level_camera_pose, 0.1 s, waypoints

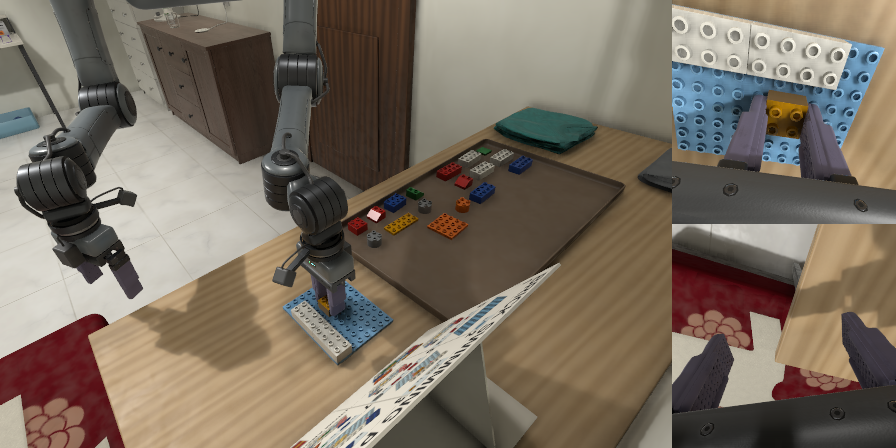R -442 482 493, 0 100 0, 91 1 -41, 94. L -51 533 468, 0 100 0, -64 0 77, 30. Base. Camera 560, -5 61 79, 100 7 0
R390620373500600500591501459094 L487633367500600500436500577030 B500500500

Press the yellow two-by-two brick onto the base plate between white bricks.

R390620373500600500591500459094 L487633367499600500436499577041
